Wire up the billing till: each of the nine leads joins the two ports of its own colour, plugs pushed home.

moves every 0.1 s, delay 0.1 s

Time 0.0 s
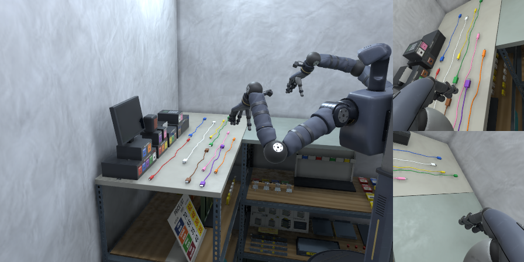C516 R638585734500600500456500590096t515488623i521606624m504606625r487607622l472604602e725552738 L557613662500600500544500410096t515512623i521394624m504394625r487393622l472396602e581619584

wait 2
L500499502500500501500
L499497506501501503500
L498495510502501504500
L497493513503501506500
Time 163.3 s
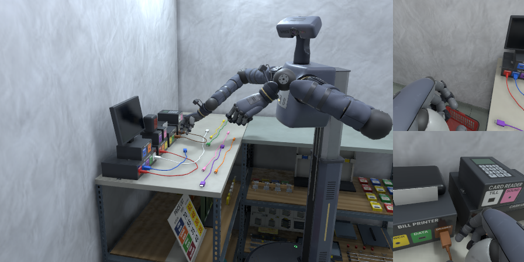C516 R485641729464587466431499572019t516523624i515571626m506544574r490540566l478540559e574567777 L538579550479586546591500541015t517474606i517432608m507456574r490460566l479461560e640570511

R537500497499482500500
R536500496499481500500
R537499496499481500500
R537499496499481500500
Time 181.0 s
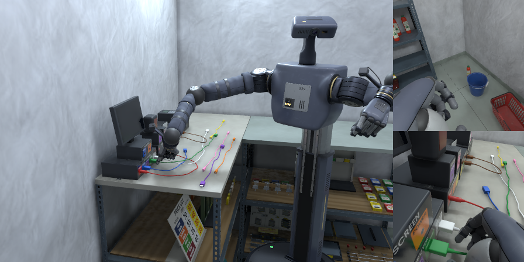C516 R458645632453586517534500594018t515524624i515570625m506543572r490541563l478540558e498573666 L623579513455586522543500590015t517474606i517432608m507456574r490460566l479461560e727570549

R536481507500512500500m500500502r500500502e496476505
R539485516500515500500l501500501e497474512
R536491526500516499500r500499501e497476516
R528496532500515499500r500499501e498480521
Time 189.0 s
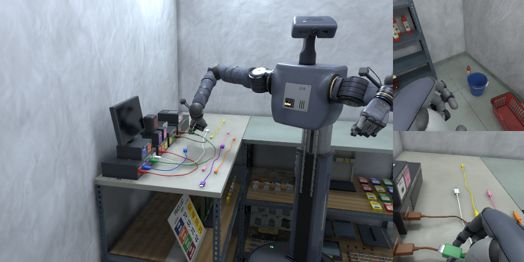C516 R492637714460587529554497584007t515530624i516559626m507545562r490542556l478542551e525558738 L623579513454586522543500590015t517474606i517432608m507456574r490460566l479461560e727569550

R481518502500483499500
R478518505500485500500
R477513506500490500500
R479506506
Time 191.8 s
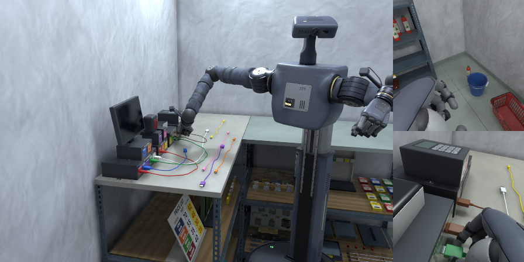C516 R473646718455588517531498595005t513532624i516559626m507545563r490543556l478542551e523559735 L624579513454586522543500590015t517474606i517432608m507456574r490460566l479461560e727569550

R489503499
R487503500
R487503500t509530487
R488504498 L497500500
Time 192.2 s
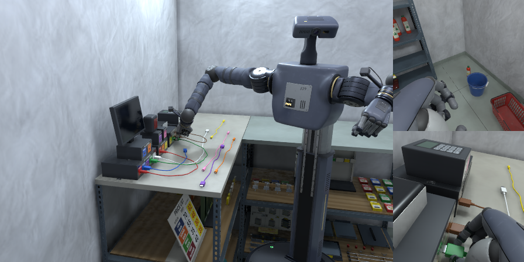C516 R471646717455588517531498595004t511533623i515560626m507545562r490543556l478542551e522559735 L624579513454586522543500590015t517474606i517432608m507456574r490460566l479461560e727569550

R491503497
hold
R493501496
R496501497
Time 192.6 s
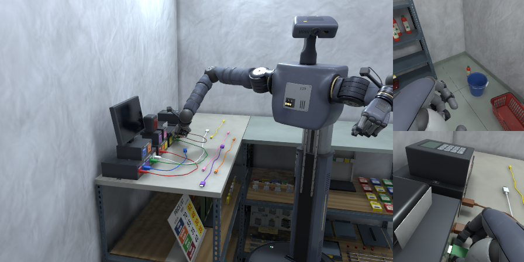C516 R470647718455588517531497595004t513533623i515560626m507545562r490543556l478542551e521560734 L624579513454586522543500590015t517474606i517432608m507456574r490460566l479461560e727569550

R499500499
R499500499
hold
R499500499 L499500500
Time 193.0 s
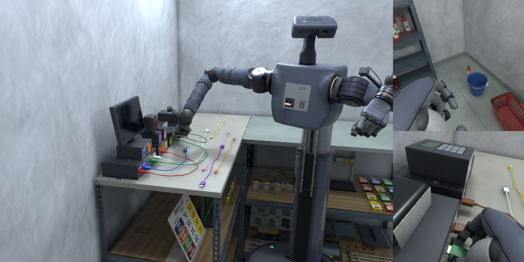C516 R470647718455588517531498595004t514533623i515560626m507545562r490543556l478542551e522559735 L624579513454586522543500590015t517474606i517432608m507456574r490460566l479461560e727569550

hold
R499500500500500500500
hold
hold
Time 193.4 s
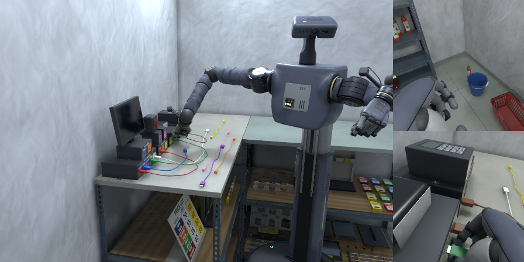C516 R470647718455588517531497595005t514533624i515560626m507545562r490543556l478542551e522559735 L624579513454586522543500590015t517474606i517432608m507456574r490460566l479461560e727569550

hold
R500500500
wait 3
Rt507529488i507466483
Rt503515496i503483494
Rt499500500i500501500
Rt500499500i500502500
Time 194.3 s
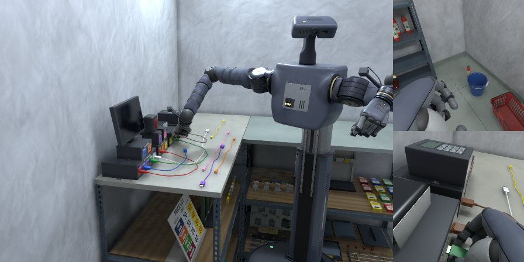C516 R470647718455588517531497595006t515531624i516560626m507545562r489543556l478542551e522559735 L624579513454586522543500590015t517474606i517432608m507456574r490460566l479461560e727569550

Rt500498499i499503500
Rt500497499i499503499
Rt501495500i500506500m500499503r500499502l500499502
Ri500505500m500499504r500498504l500499503
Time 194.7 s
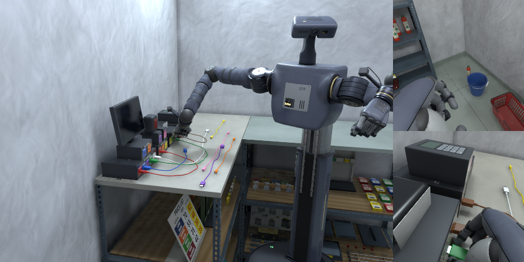C516 R470647718455588517531498595010t514529624i515563626m507545562r489543556l478542551e522559735 L623579513454586522543500590015t517474606i517432608m507456574r490460566l479461560e727569550

Rt501499501i500502500m500499508r500498507l501498506
R504501499l501499504
R510501497499501501500
R516502496499502502500m499500502r500500502l500500502
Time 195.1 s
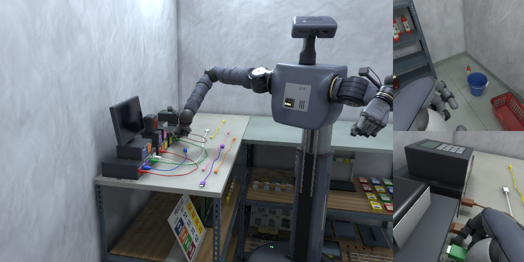C516 R472647717455588517531498595014t515526624i515567626m507543570r490541563l478540556e522559735 L623579513455586522543500590015t517474606i517432608m507456574r490460566l479461560e727569550

R519503495499502502500m499500502r500500502
R515502496m500500502l500500502
R507501499500501500500m500500502r500500502
Rm500500502
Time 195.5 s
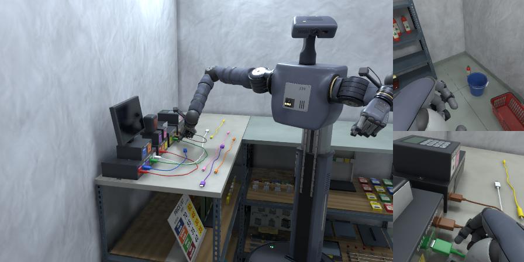C516 R478648716453587516533500594013t515527624i515567626m506543572r490541565l478540558e523559736 L624579513454586522543500590015t517474606i517432608m507456574r490460566l479461560e727569550

R499500500
Rl501499501
hold
Rt500505500i500494500
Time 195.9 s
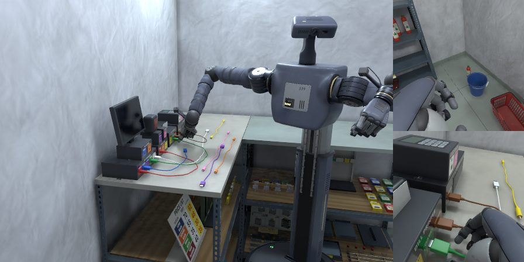C516 R478648716453587517534500594013t515527624i515567626m506543574r490541566l479539559e523559736 L623579513454586522543500590015t517474606i517432608m507456574r490460566l479461560e727569550

hold
Rt500505500i501494500
Rt500505500i501494500
Rt500505500i501494500
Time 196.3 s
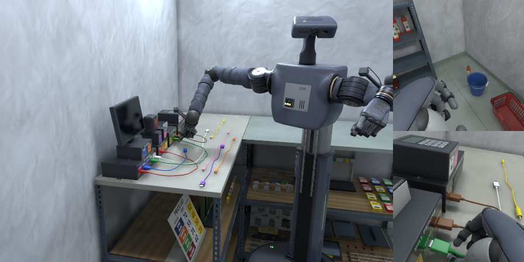C516 R478648716453587517534500594004t515532625i516560626m506543574r490541566l479539560e523559736 L623579513454586522543500590015t517474606i517432608m507456574r490460566l479461560e727569550

Rt500505500i501494500
Rt500505500i501494500
Rt500505500i501494500
Rt500505500i500495499
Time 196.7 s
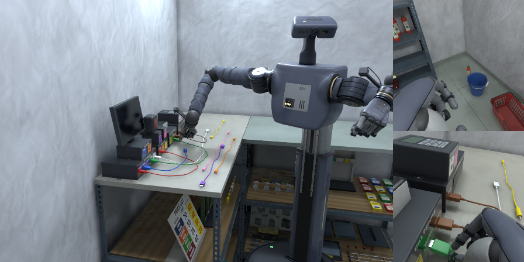C516 R478648716453587517534500594000t515538625i517555626m506543574r490541566l479539560e523559736 L623579513454586522543500590015t517474606i517432608m507456574r490460566l479461560e727569550

R499498499t500503500
R497496499t501509497i501491497m500500499r500500499l500500499
R495497500t501508497i501493498m500500498r500500497l500500498
R493499501t501509497i501493497m500500497l501500497
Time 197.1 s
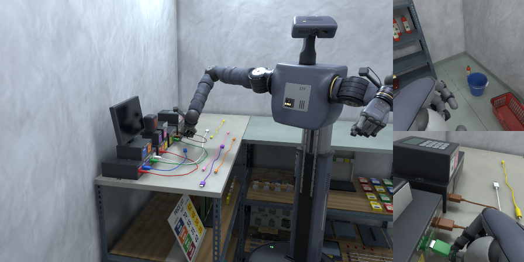C516 R478647715454587517534500594000t515540625i517551625m506543573r490541565l479539559e523559736 L624579513454586522543500590015t517474606i517432608m507456574r490460566l479461560e727569550

R490499501t501510497i501491497m500500497r500500497
R488500501t501507498i501493498m500500497r500500497l501501498
R485500502t502505499i501496499m500500499r500500498l500501499
R483501501t503514495i503484494m500501499l500501499 L497500500
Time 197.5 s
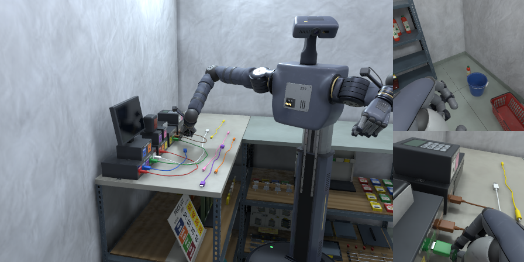C516 R477646716455587517534499594000t513542624i516553626m506543570r490541562l479540556e523559735 L624579513454586522543500590015t517474606i517432608m507456574r490460566l479461560e727569549

R482501501500499502500t503515495i503481493m500501498r500501498l500501499
R482503502t503515494l500501498
R481504502t503516493i504476490m500500497r500501498
R480504503t502512495i501481492r500501498 L493499502
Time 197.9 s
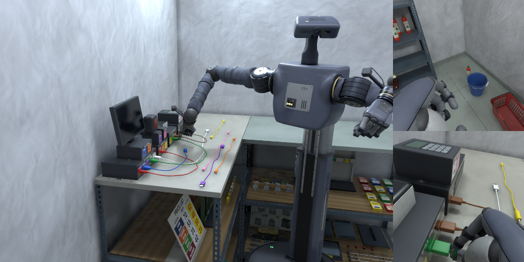C516 R477645716455588518535499594000t514544624i519552626m506544568r490541560l478541554e522559735 L626579513454586522543500590015t517474606i517432608m507456574r490460566l479461560e727569550

R485504501t502506498i501487496m500500499r500500499
R491505500i502488496m500500501r500500501l500499501
R494505500m500500502
R497505499t502508498i502485495
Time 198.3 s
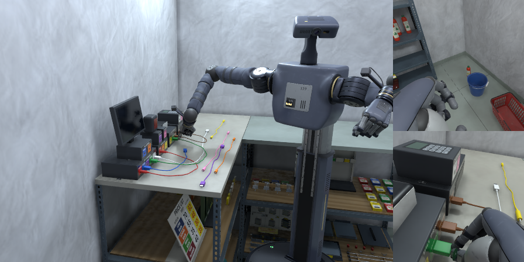C516 R476645716454587518534499594000t514543624i516553626m506544567r490542560l478540554e523559735 L625579513454586522543500590015t517474606i517432608m507456574r490460566l479461560e727569550

R498504499t502508497i502487496 L496500501
Rt503510496i503484494l501500500 L497500500
Rt503512495i503483493
Rt503513495i503482493m500500499r500500499
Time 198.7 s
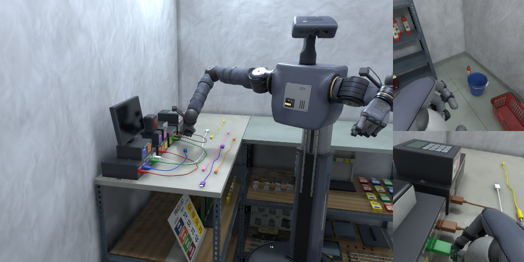C516 R476646716453587518534499594000t513543624i517552626m506544568r490542561l478540555e523559735 L624579513454586522543500590015t517474606i517432608m507456574r490460566l479461560e727569550

hold
R494502499t502505498i498493497m500500501r500499501l500500501
R497502498t502490500i497509500m500499505r500500502l500500503
R501498498t502482500i496522501m500500506r500500502
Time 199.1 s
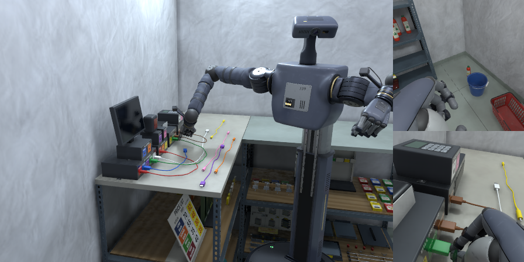C516 R476646715453587517534499594000t513540624i517551626m506544569r490541561l479540556e523559735 L624579513454586522543500590015t517474606i517432608m507456574r490460566l479461560e727569550

R508493496i498521500m500500505r500500502l500500503
R516486493500496500500i498516499r500500502
R522481488500492500500i500504499r500500502
R528483480500487500500t500498500r500500502
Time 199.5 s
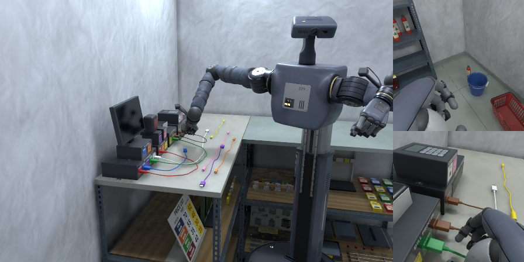C516 R482640712452587514528500596018t515524624i515571625m506544574r490541564l478540558e526556738 L623579513455586522543500590015t517474606i517432608m507456574r490460566l479461560e727569550

R529488472500483500500l500499501
R519493465500482500500
R508497459500482500500r500499501l501499501
R501499454500481499500
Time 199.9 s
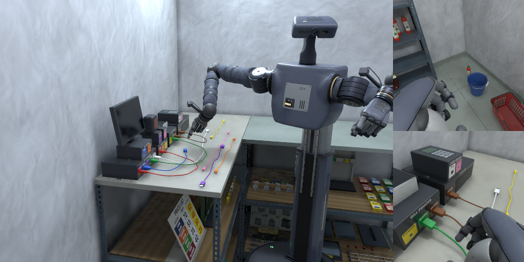C516 R491636699450587503504500600019t515523624i515571625m506544574r490541565l478539559e526556738 L624579513454586522543500590015t517474606i517432608m507456574r490460566l479461560e727569550

R498500453500481500500
R497501453500482500500
R496501453500482500500
R496500452500481500500
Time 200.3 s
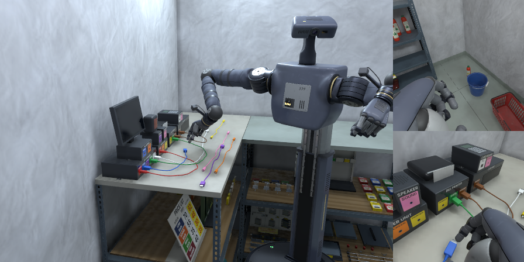C516 R490636677452587489476499597019t515523624i515571625m506544574r490540566l479539560e518563730 L623579513455586522543500590015t517474606i517432608m507456574r490460566l479461560e727569549

R496500452499481500500e483511475
R498500453499481500500e485510476
R501500453500481500500e486511476
R506501455500482500500
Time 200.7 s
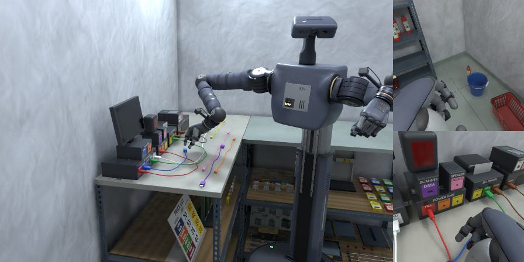C516 R490637653458587474446500584019t515523624i515571625m506544574r490540566l479539560e508570716 L623579513454586522543500590015t517474606i517432608m507456574r490460566l479461560e727569550

R509501456499482500500
R512501458500482500500
R514501460500483500500
R515502460499484500500
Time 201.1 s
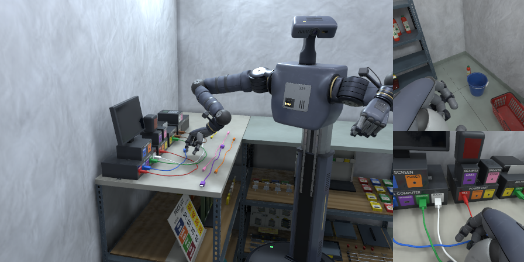C516 R495637633467587463425500566019t515523624i515571625m506544574r490540566l479539560e504575705 L623579513455586522543500590015t517474606i517432608m507456574r490460566l479461560e727569550

R515502460499484500500
R515501461500483500500e493505474
R515501461500483500500e493502474
R514501460500483500500
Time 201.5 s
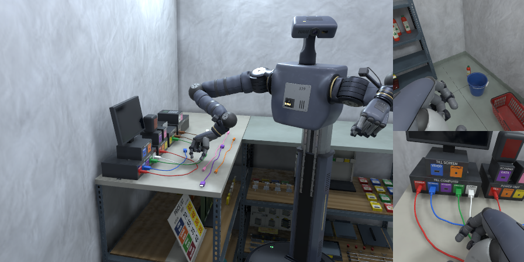C516 R502638615477587456411500545019t515523624i515571625m506544574r490540566l479539560e501578693 L623579513455586522543500590015t517474606i517432608m507456574r490460566l479461560e727569550

R514502460500484500500
R515501460499484499500
R513501464499485499500
R508500480500491500500
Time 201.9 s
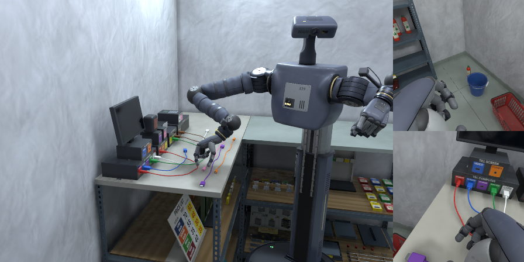C516 R509639598489587452403500522019t515523624i515571625m506544574r490540566l479539560e499580682 L623579513454586522543500590015t517474606i517432608m507456574r490460566l479461560e727569550

R502500495
hold
R500500501
R500502498
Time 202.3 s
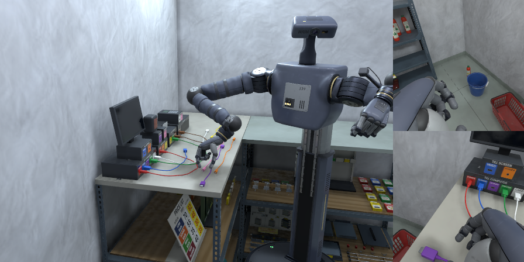C516 R510639596490587452402500520019t515523624i515571625m506544574r490540566l479539560e499580681 L623579513454586522543500590015t517474606i517432608m507456574r490460566l479461560e727569550

R498511487499501500500
R495520478499503500500
R495524477500503500500
R496523481
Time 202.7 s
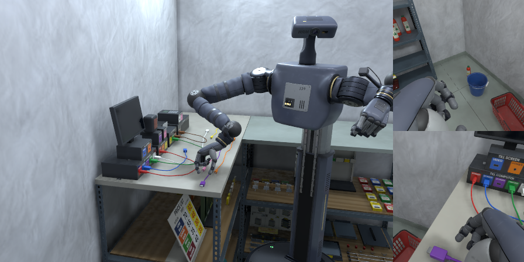C516 R509645590489587451403500523019t515523624i515571625m506544574r490540566l479539560e500583676 L623579513454586522543500590015t517474606i517432608m507456574r490460566l479461560e727569550

R497519489
R499514496e502503492
R500507500
hold
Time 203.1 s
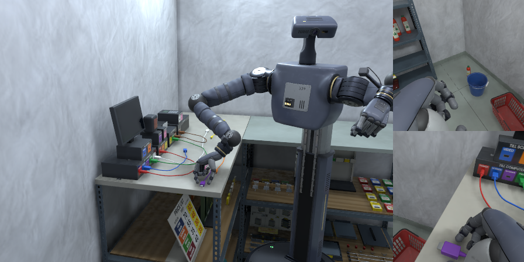C516 R508652585489587451403500523019t515523624i515571625m506544574r490540566l479539560e502587669 L623579513454586522543500590015t517474606i517432608m507456574r490460566l479461560e727569550

R500501500500501500500
hold
hold
Rt500504500i500497500
hold
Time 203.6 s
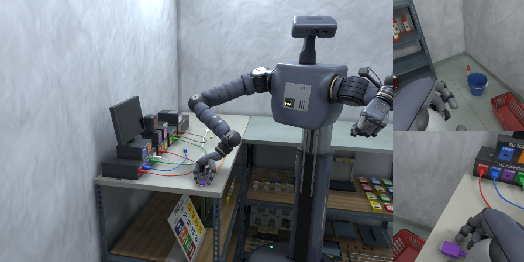C516 R508652585488586451403500524019t515524624i515570625m506544574r490540566l479539560e502587669 L623579513454586522543500590015t517474606i517432608m507456574r490460566l479461560e727569550

Ri500497500
Rt500504500i500496500
hold
Rt499503500i499496500
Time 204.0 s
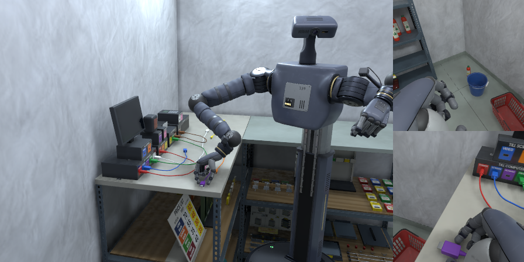C516 R508652585488586451403500524013t516527624i516567625m506544574r490540566l479539560e502587669 L624579513454586522543500590015t517474606i517432608m507456574r490460566l479461560e727569550

R499500500t499504500i500496500
Ri500496500
Rt499504500i500496500
Rt499504500i500496500
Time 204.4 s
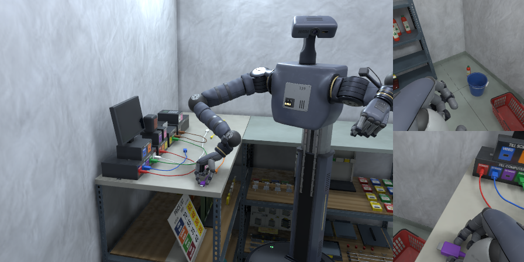C516 R508652585488587451403500524008t516530624i515563625m506544574r490540566l479539560e502587669 L623579513454586522543500590015t517474606i517432608m507456574r490460566l479461560e727569550

Rt499501500i500499500
Rt500507498i501494498m500500499r500500499l500501499
Rt501512496i502489496m500500497r500500497l500500497
Rt501514495i502487495l501500497
R500499500t500509497i501492497m500500497r500500497l501500497
R500493500t500505499i501496499m500500497r500500497l501501497
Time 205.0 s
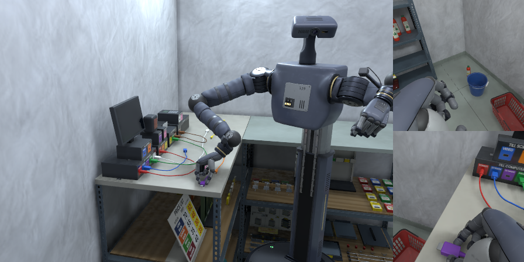C516 R507652585488587451403500524006t516532624i516561625m506544571r490540563l479539557e502587669 L623579513454586522543500590015t517474606i517432608m507456574r490460566l479461560e727569550

R499486501500503500500m500500497
R496480504500510500500m500500497r500500497l500500498
R493477506500515500500m500500497r500501498l500501498e497488489
R492478507500517501500i500494498m500500497e496484486
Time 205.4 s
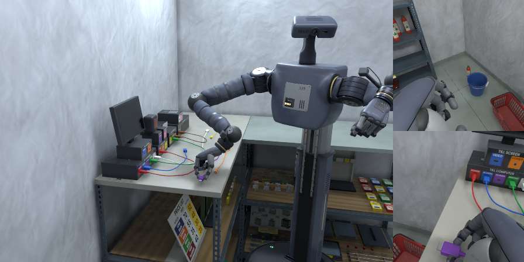C516 R506646587483587453406500534006t516531624i516562625m506544568r490540560l479540554e501585668 L623579513454586522543500590015t517474606i517432608m507456574r490460566l479461560e727569550

R490480508501518501500t500507498i500492498m500500497r500501498e497484486
R488485510501518500500t501509497i501491497m500500497l500501498e498486489
R486489512500518500500t501510497i502490497m500501498r499501498e498486492
R484494515501518500500t501506498i501494498e498487495
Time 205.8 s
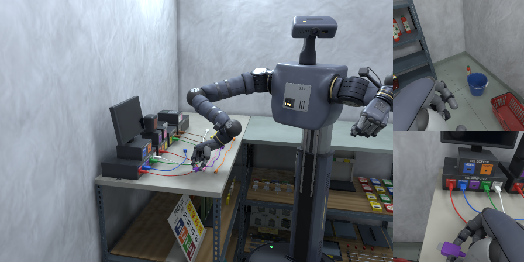C516 R501638591471587459418500558006t516532624i515561625m507544564r491541558l479541552e500578663 L623579513454586522543500590015t517474606i517432608m507456574r490460566l479461560e727569550

R482498516501518500500t500505499i500495499r499501499e498487496
R481500516500518500500i500495499m500500501r500501500l500500501e498488498
R480500515500518500500e499490497
R480500516501518500500r500500501e499491498
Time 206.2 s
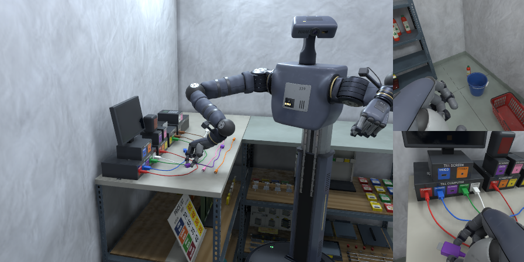C516 R491637599460587471440499580007t515531624i515562625m507545564r490542557l478542552e499571661 L623579513454586522543500590015t517474606i517432608m507456574r490460566l479461560e727569550

R480499516501518500500e499489497
R480500516501518500500e499489498
R481499516500518500500e499489499
R481500516500518500500e499489499
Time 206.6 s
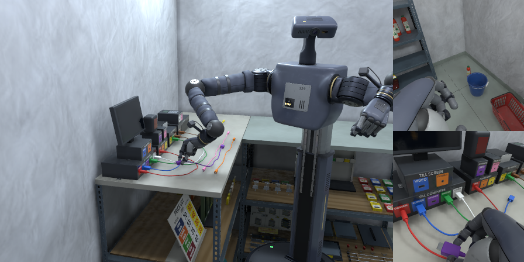C516 R483637606454587482462498592007t515531624i515562625m507545564r490542558l478542552e498568661 L623579513454586522543500590015t517474606i517432608m507456574r490460566l479461560e727569550

R480500516501518500500e500492496
R480499515501517500500e500491497
R480501515500517500500e500492497
R480503514500518500500e501494493
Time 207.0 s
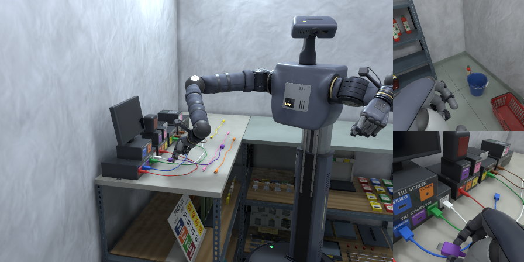C516 R474637613451587496488498599007t515531624i515562625m507545564r490542558l478542552e498564660 L623579513454586522543500590015t517474606i517432608m507456574r490460566l479461560e727569549

R481506512501518499500
R482512508500518500500
R483517505500517500500 L500500500
R480517504500515500500t501506499i501494498
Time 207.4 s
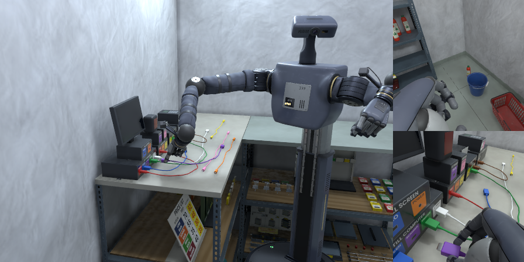C516 R465641618452587510516498599007t515531624i515562625m507545564r490542558l478542552e499565656 L623579513455586522543500590015t517474606i517432608m507456574r490460566l479461560e727569550

R478515505500512500500t501505499
R479510505500507500500
R482504505
R489500503
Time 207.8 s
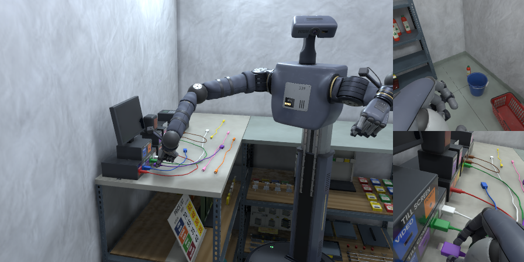C516 R456647621454587518531497595007t515531624i516561625m507545564r490542558l478542552e501571650 L623579513455586522543500590015t517474606i517432608m507456574r490460566l479461560e727569550

hold
hold
hold
R498500500
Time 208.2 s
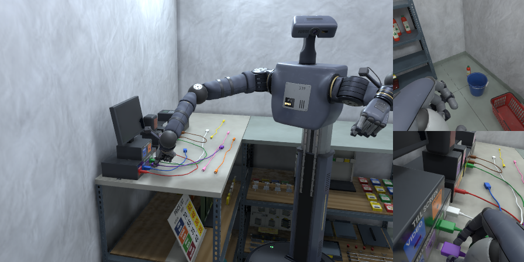C516 R455646621454587517531497595007t515531624i516561625m507545564r490542558l478542552e502571650 L623579513454586522543500590015t517474606i517432608m507456574r490460566l479461560e727569550

R496500501
R496500501
R495500501
R494500501
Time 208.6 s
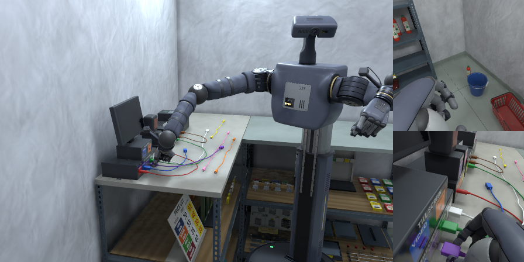C516 R453646622454587517531497595007t515531624i516561625m507545564r490542558l478542552e502572649 L623579513454586522543500590015t517474606i517432608m507456574r490460566l479461560e727569550

R495500501
R495500502
R495500502
Rt502507498i501494498
